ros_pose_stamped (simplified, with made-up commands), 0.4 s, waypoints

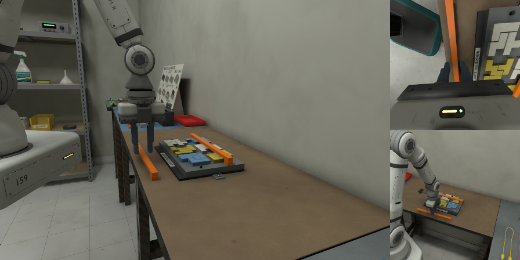R 390 108 37, 0 0 -100, 87 49 0, 26. Camera 583 -454 221, -9 97 -22, 99 10 2
pose: {position: {x: 0.3905, y: 0.1077, z: 0.0366}, orientation: {x: 0.506, y: 0.863, z: 0.000, w: 0.002}}
gripper: {position: 0.0258}

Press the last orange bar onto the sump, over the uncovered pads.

pose: {position: {x: 0.3905, y: 0.1077, z: 0.0246}, orientation: {x: 0.506, y: 0.863, z: 0.000, w: 0.003}}
gripper: {position: 0.0000}
